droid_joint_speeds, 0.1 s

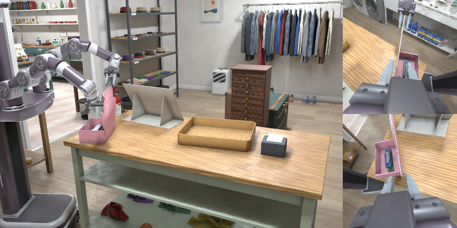R joints 19 64 -19 77 -139 -80 55, 557 -201 1016, -3 70 -72, 100 2 -2, 36. L joints 10 35 17 66 -126 -80 61, 552 97 1098, 2 -81 -59, -100 -2 -1, 36. Torso joints 709. Base. Camera 1098 -1895 1514, -8 95 -30, 100 7 -2

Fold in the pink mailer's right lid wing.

[0.00, 0.00, 0.00, 0.00, 0.00, 0.00, 0.00, 0.62, 0.00, 0.00, 0.00, 0.00, 0.00, 0.00, 0.00, 0.62, 0.000, 0.000, 0.000, 0.00]
